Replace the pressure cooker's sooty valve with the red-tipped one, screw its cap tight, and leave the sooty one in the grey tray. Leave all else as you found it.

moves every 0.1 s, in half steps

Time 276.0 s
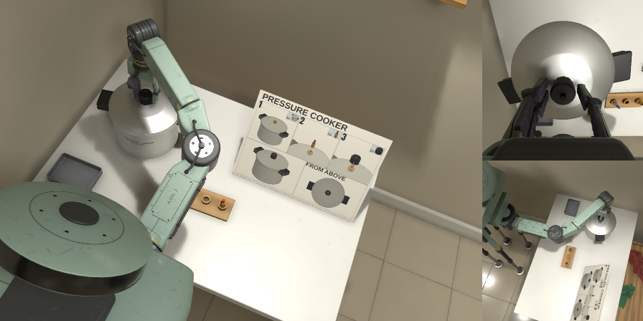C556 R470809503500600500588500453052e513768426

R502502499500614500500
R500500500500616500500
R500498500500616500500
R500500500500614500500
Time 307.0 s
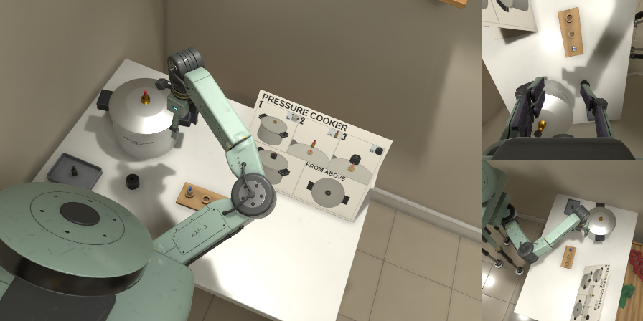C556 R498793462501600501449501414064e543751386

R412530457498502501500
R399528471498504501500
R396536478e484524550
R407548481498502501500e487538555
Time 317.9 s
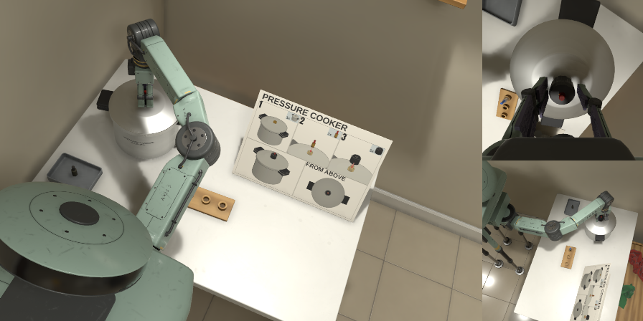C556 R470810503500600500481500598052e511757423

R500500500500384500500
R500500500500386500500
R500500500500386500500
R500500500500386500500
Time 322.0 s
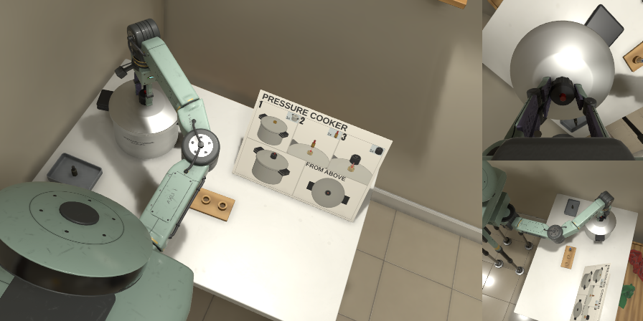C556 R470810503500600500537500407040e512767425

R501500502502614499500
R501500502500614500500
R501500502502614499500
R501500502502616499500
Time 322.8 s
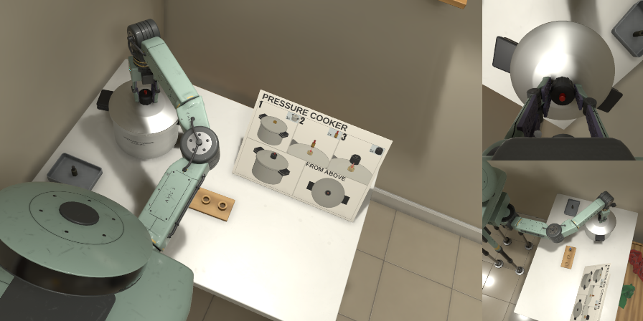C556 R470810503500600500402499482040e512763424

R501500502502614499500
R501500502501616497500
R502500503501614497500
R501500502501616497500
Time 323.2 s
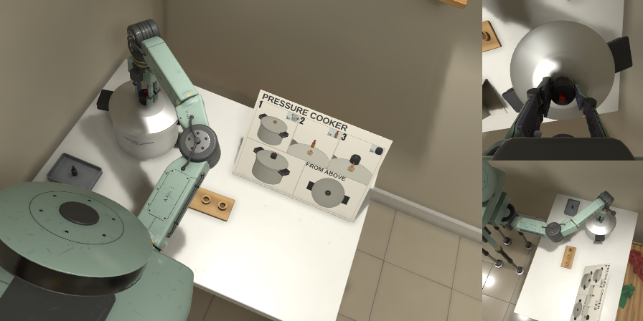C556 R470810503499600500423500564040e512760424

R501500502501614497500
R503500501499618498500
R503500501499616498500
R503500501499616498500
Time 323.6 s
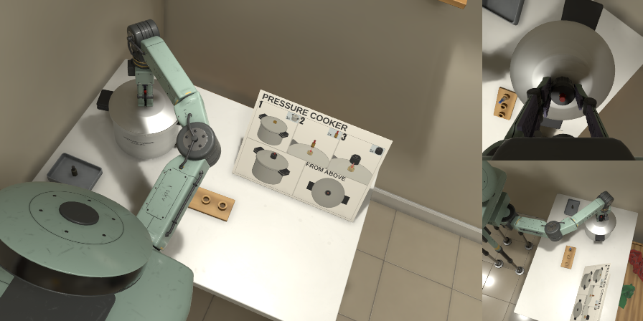C556 R470810503500600500500500600040e511757423

R503500501500616500500
R503500501500610500500
R503500501499570498500
hold
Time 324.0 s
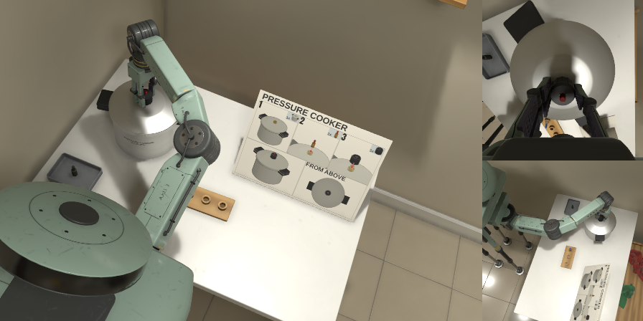C556 R470810503500600500565500576040e510754422

hold
R503500501500500500500
R503500501500500500512
hold
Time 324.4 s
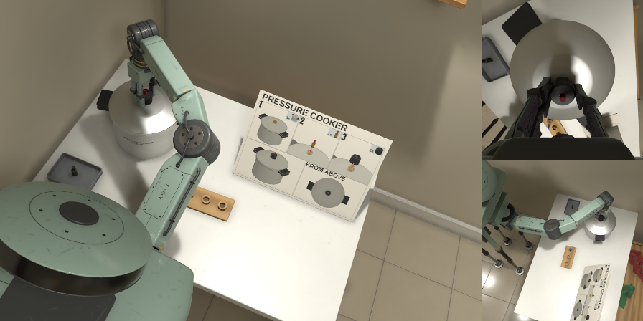C556 R470810503500600500568500574040e510754422

R502500499500490500500
R499500498500448500500
R500500500500406500500
R500500500500388500500
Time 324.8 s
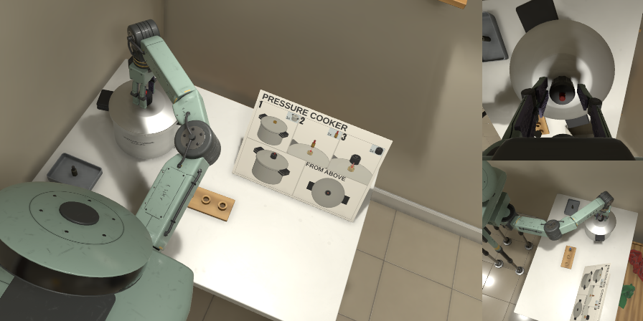C556 R470810503500600500546500589052e511755422

R500500500499384498500
R498500501499386498500
R498500501500386500500
R500500500500384500500
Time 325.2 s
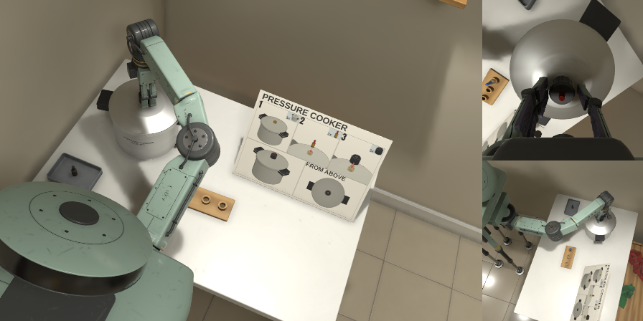C556 R470810503500600500462500592052e511759423

R502502499500384500500
R500500500498384501500
R500500500500386500500
R498500501500384500500
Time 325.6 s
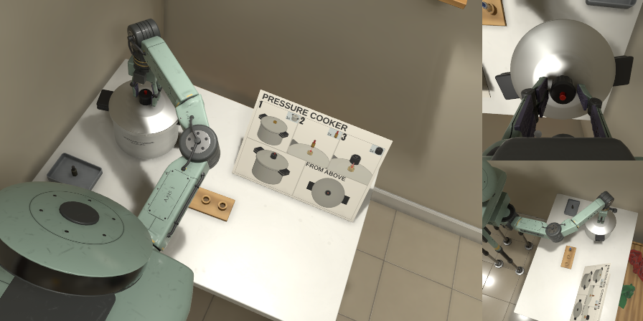C556 R470810503500600500402500518052e512762424

R500500500499386498500
R500500500500384500500
R500500500500384500500
R500500500500384500500
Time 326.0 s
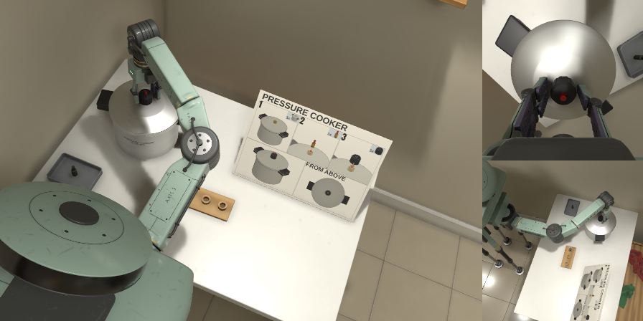C556 R470810503500600500423500436052e512764424

R499500498500386500500
R500500500499384498500
R500500500499386498500
R498502501498386501500
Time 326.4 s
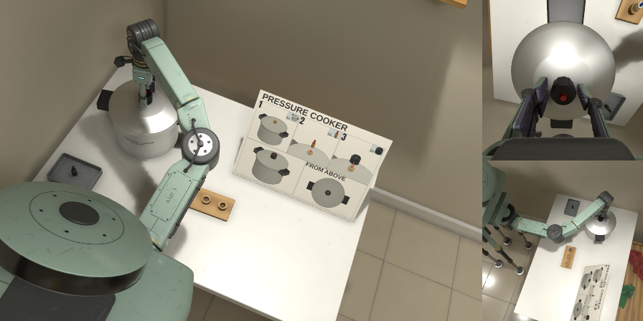C556 R470810503500600500499500400053e512766425

R500502500498384501500
R500500500500386500500
R500498500500384500500
R500500500500384500500
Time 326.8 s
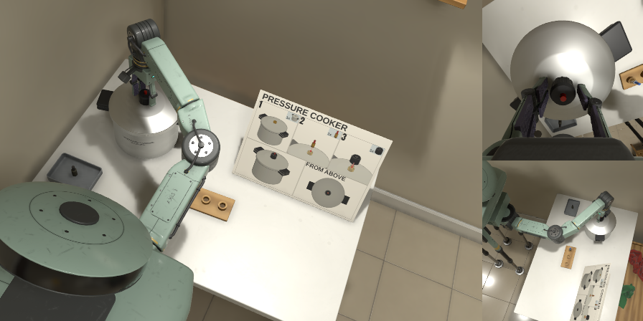C556 R470810503500600500577500436052e512768426

R500500500500386500500
R500500500500388500500
R500500500500394500460
R500500500499432498460
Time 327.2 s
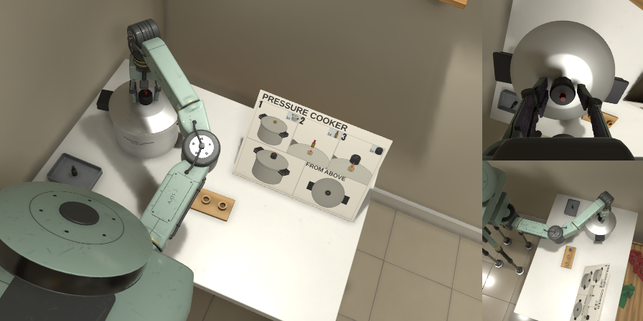C556 R470810503499600500600501507052e513769426

R500500500499476498460
R500500500500494500460
R500500500500500500460
R500500500500502500490
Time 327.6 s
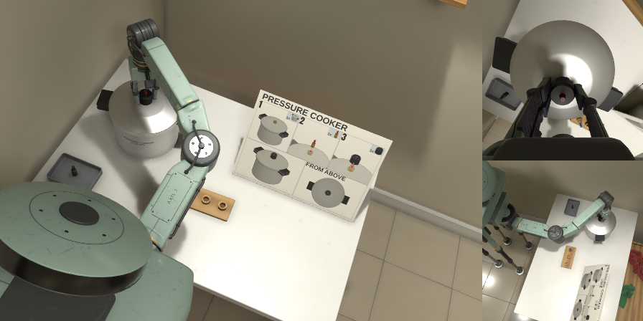C556 R470810503500600500596500527041e512769426

R500500500500500500490
R500500500500500500490
hold
hold
R500500500500550500500
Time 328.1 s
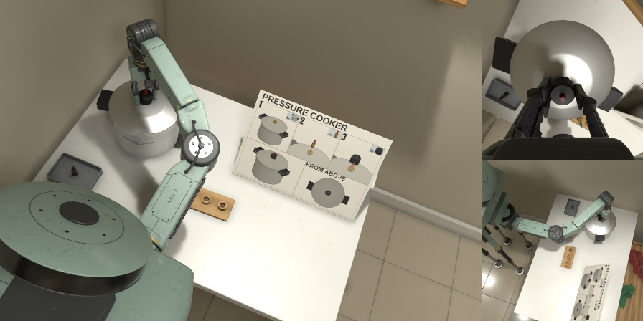C556 R470810503500600500596500527040e512769426

R500500500502598499500
R500500500502614499500
R500500500500616500500
R500500500500618500500e500502500
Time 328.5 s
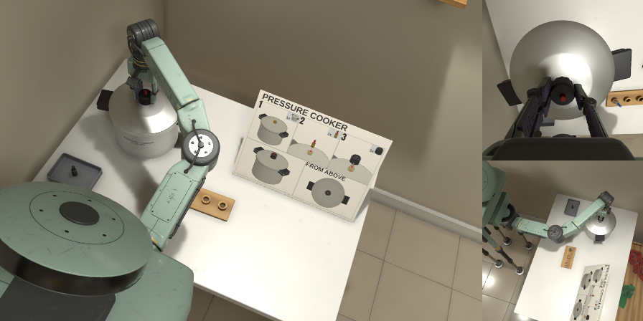C556 R470810503500600500586500450040e512768426

R500500500502616499500
R500500500502616499500
R501500502502616499500
R501500502502616499500
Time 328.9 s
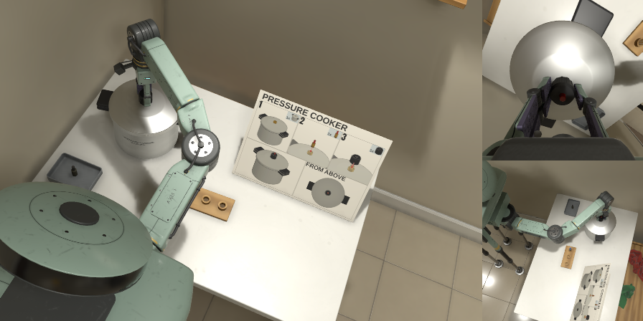C556 R470810503500600500526500404040e512767425

R501500502502614499500
R499500503502616499500
R501500502502614499500
R501500502502616499500
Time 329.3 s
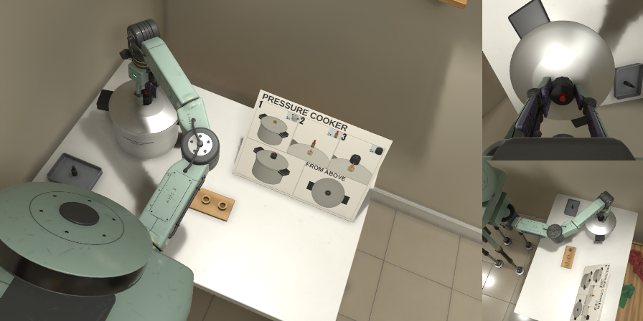C556 R470810503500600500434499425040e512765425

R501500502502616499500
R501500502502618499500
R501500502502616499500
R502500503501616497500
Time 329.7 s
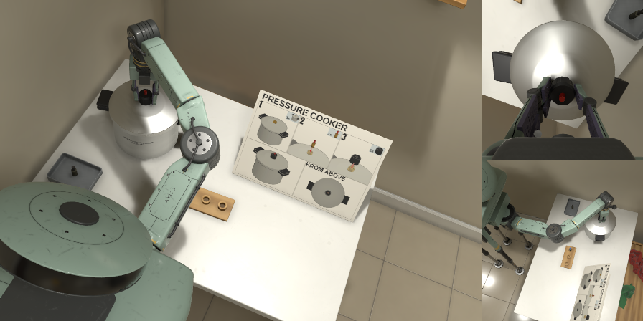C556 R470810503499600500400499503040e512763424

R502500503501616497500
R502500503501616497500
R501500502501614497500
R503500501501616497500
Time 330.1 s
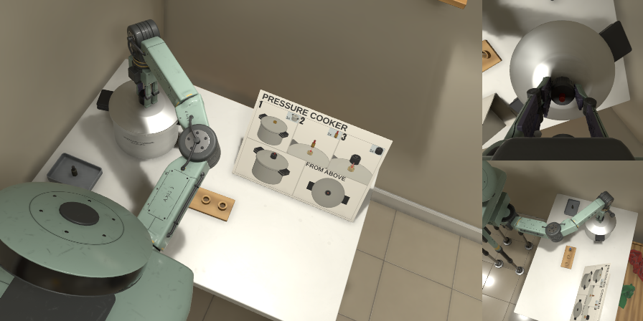C556 R470810503499600500431500572040e512760423

R503500501499616498500
R503500501499614498500
R503500501499616498500
R503500501500616500500
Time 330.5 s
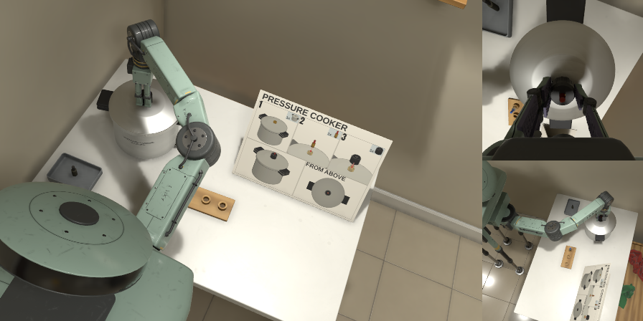C556 R470810503500600500521500598040e511757423

R503500501500610500500
R503500501499568498500
R503500501499524498500
hold
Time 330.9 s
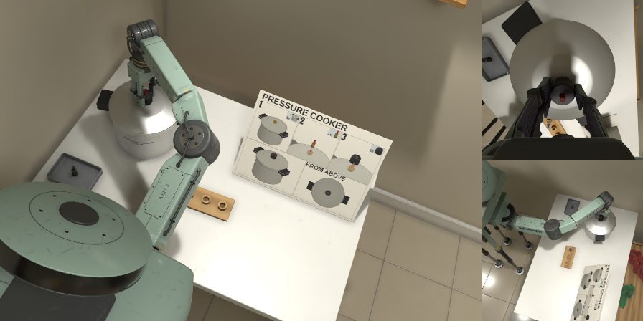C556 R470810503500600500567500574040e510755422

R503500501500500500500
R502500499500500500512
hold
R503500501500490500500
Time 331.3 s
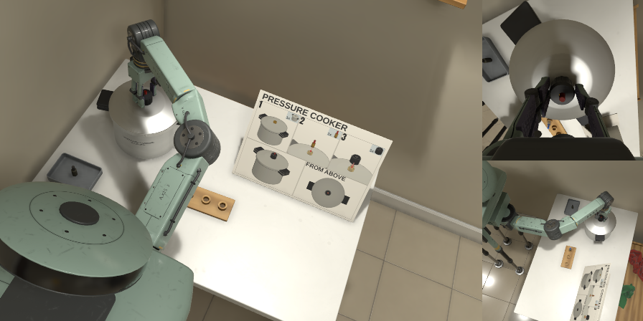C556 R470810503500600500567500574049e510754422

R500500500500448500500
R500502500500406500500
R500500500500388500500
R500500500500386500500
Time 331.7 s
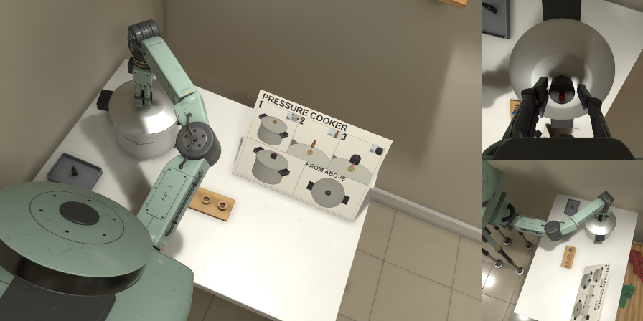C556 R470810503500600500505500600052e511757423

R497500499500386500500
R498500501499384498500
R500500500499384498500
R500500500500386500500
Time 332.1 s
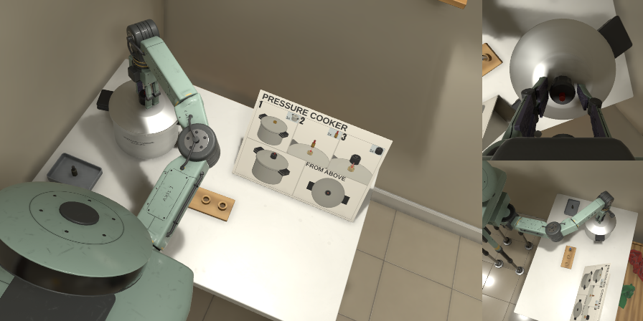C556 R470810503500600500426500567052e511760424

R500500500498382501500
R500500500500386500500
R500502500500386500500
R500500500500386500500
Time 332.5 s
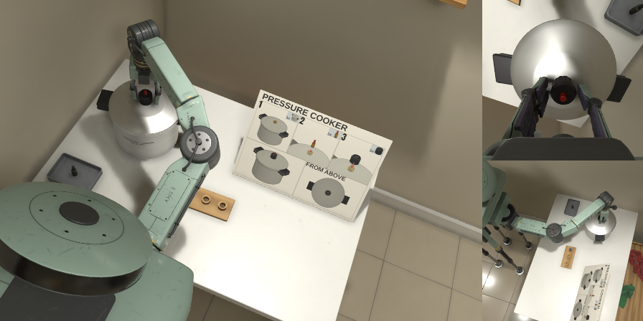C556 R470810503500600500401500486052e512763424

R498500501500386500500
R500500500500384500500
R500500500500382500500
R500500500499386498500
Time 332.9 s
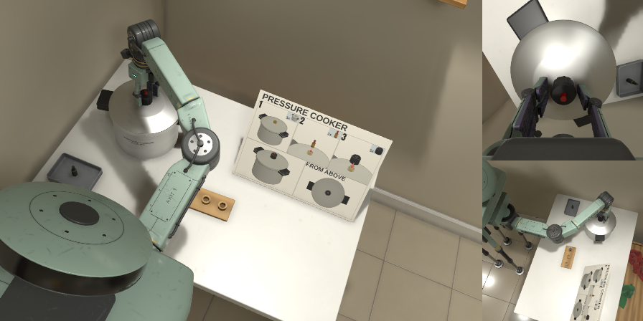C556 R470810503500600500448500414052e513765425

R500500500499386498500
R500500500498384501500
R500502500498384501500
R500500500500386500500
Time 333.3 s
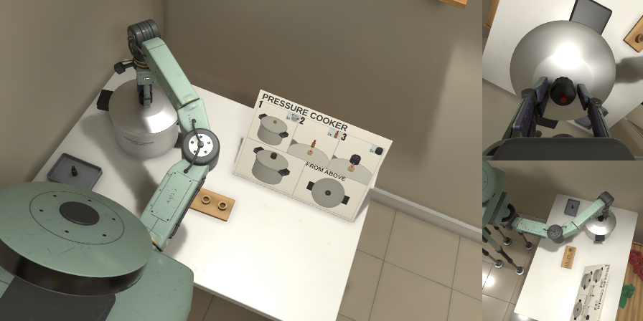C556 R470810503500600500522500402052e512767425

R500500500500384500500
R500500500500384500500
R500500500500384500500
R500500500500384500500
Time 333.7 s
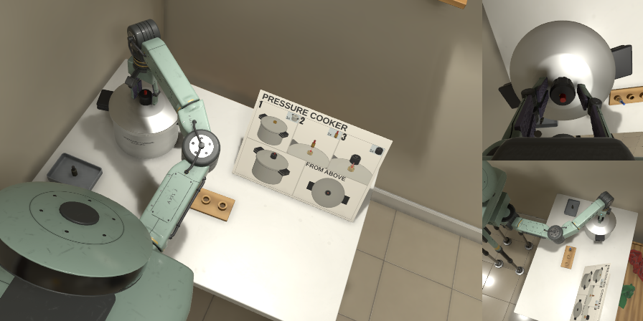C556 R470810503500600500594500465052e513768426

R500500500500384500500
R500500500500394500460
R500500500499434498460
R500500500499474498460
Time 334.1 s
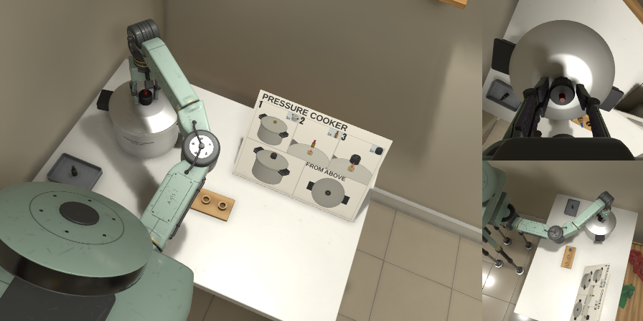C556 R470810503500600500596500527045e512769426

R500500500500496500460
R500500500500500500460
hold
hold
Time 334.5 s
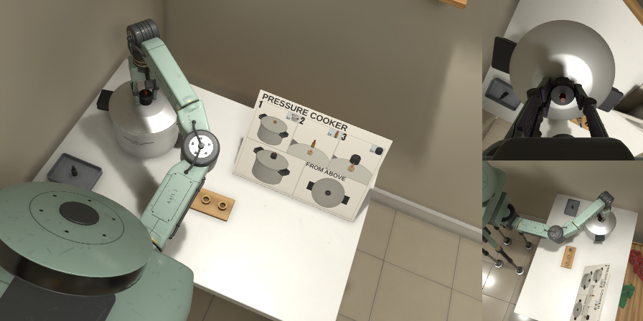C556 R470810503500600500596500528040e512769426

hold
hold
R502500499500550500500
R502500499502598499500
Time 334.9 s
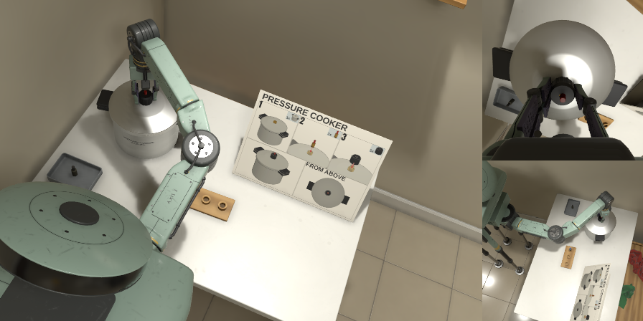C556 R470810503500600500600500502040e512769426

R500500500502616499500
R500500500500614500500
R500500500500618500500e500500500
R500500500502616499500
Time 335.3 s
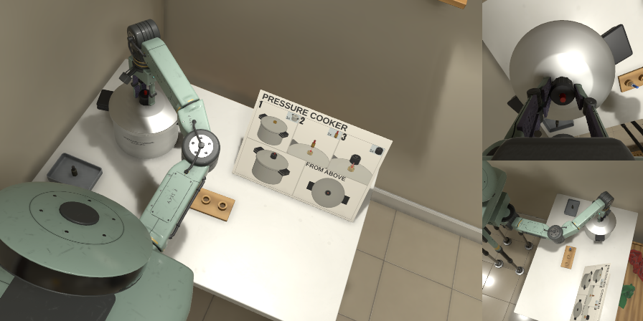C556 R470810503500600500565500424040e512768426

R500500500502614499500
R500500500500616500500
R501500502500616500500
R499500503502614499500
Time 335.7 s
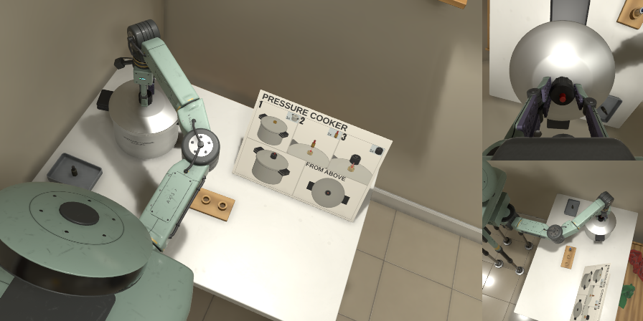C556 R470810503500600500483500401040e513767425

R499500503502616499500
R499500503502614499500
R501500502502616499500
R501500502502614499500
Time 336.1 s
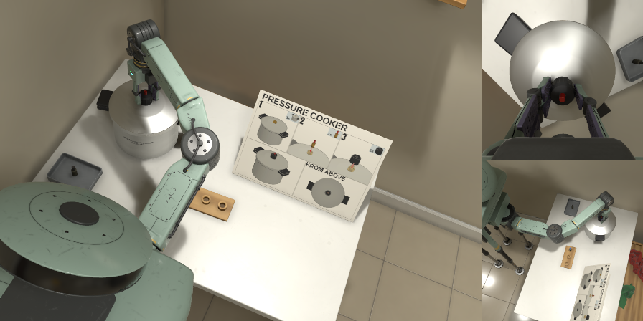C556 R470810503500600500419500441040e512765425

R501500502502616499500
R502500503502614499500
R502500503502614499500
R502500503502616499500
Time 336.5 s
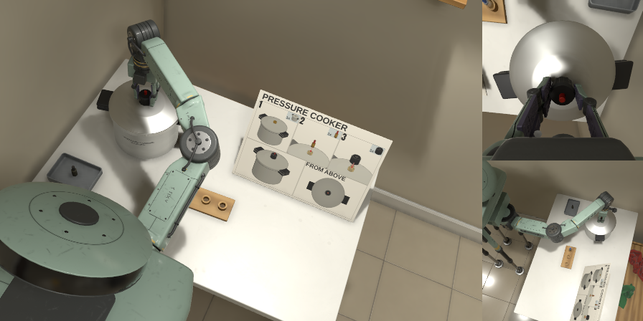C556 R470810503499600500406499534040e512762424

R502500503501618497500
R502500503501618497500
R503500501501616497500
R503500501501616497500
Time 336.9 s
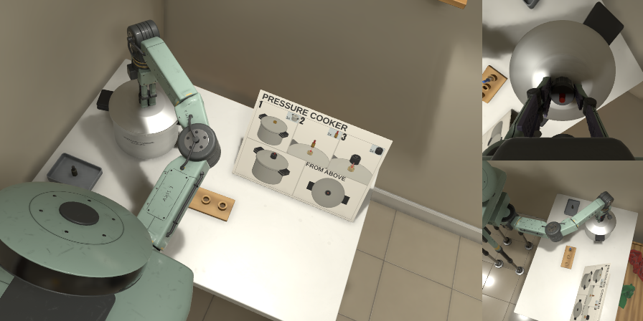C556 R470810503500600500467500594040e512759423

R503500501499618498500
R503500501500618500500
R503500501500618500500
R503500501499606498500e495492498
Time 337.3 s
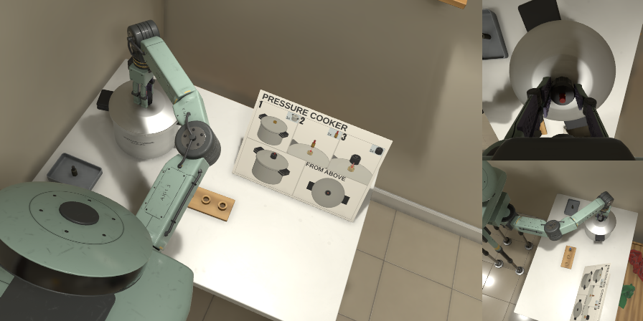C556 R470810503500600500551500586040e511756422

R503500501499566498500
hold
R502500499500504500500
hold
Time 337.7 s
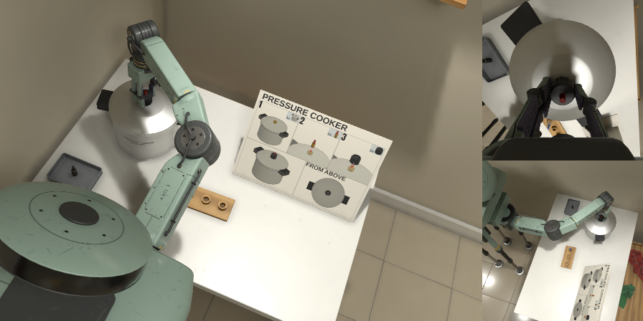C556 R470810503500600500568500574040e510756422

hold
R503500501500498500512
R503500501500490500500
R500500500500450500500
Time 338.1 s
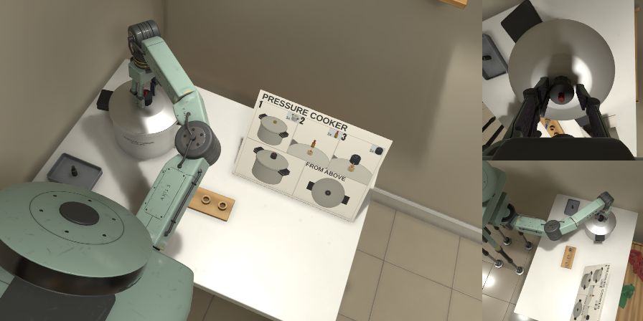C556 R470810503500600500561500579052e511756422

R497500499500406500500
R500502500500388500500
R500502500499384498500
R500500500499384498500
